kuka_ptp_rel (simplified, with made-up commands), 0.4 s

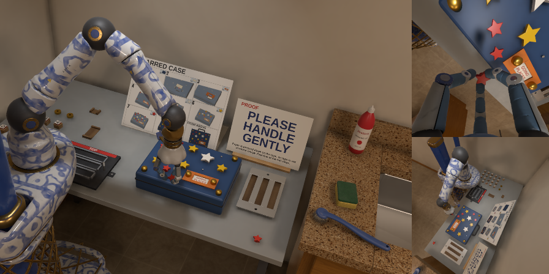R joints 44 40 -43 107 37 47 -33, 160 -438 133, 1 -1 -100, 28 -96 1, 19, tips 0 -18 146, 16 9 146, -14 8 147. Torso joints 581. Base. Camera -899 -744 1215, 76 15 -63, 26 -96 9

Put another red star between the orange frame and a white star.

PTP_REL {A1 -9.33, A2 5.08, A3 -8.33, A4 -3.89, A5 7.05, A6 6.07, A7 36.58}
GRIP(3.8)
SET_torso({t1 -1.2})
